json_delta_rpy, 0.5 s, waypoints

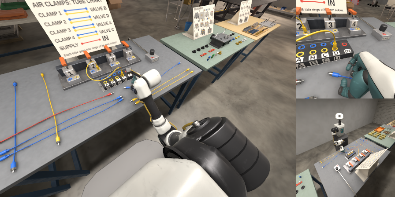R 493 -243 30, 29 41 -87, 81 -59 -1, 13, tips 17 27 106, 17 67 108, 7 43 74, -10 40 66, -21 39 60. Base. Camera 101 -49 504, 43 -38 -82, -59 -80 6

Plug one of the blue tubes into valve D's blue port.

{"arm": {"position": {"x": 19.8, "y": 23.1, "z": -34.5}, "rotation": {"roll": 0.5, "pitch": 0.0, "yaw": 6.8}, "grip": 0.06, "thumb": {"thumb_x": 0.0, "thumb_y": 5.0, "thumb_z": 0.0}, "index": {"index_x": 1.1, "index_y": -6.0, "index_z": 0.1}, "middle": {"middle_x": 0.0, "middle_y": 0.0, "middle_z": 0.1}, "ring": {"ring_x": -0.1, "ring_y": 0.1, "ring_z": -0.4}, "little": {"little_x": 0.6, "little_y": 0.1, "little_z": -0.8}}, "base": {"forward": -0.1, "left": 0.0, "turn_left": 0.0}}
